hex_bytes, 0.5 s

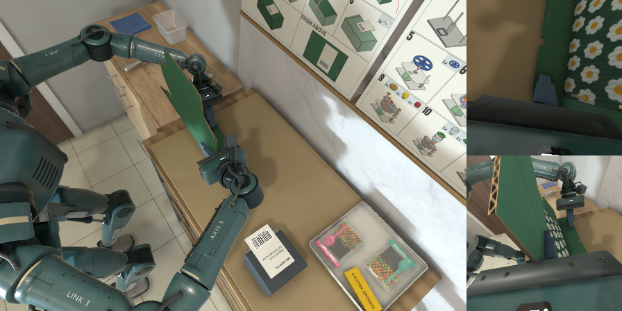R -59 614 412, -48 37 79, 85 0 52, 3. L -60 783 622, 21 85 -48, -87 -6 -49, 0. Base. Camera 815, 2 85 53, 100 -2 0

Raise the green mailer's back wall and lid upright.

48950195E8417FD88DFFF7E668282696380C81AFF4800800800
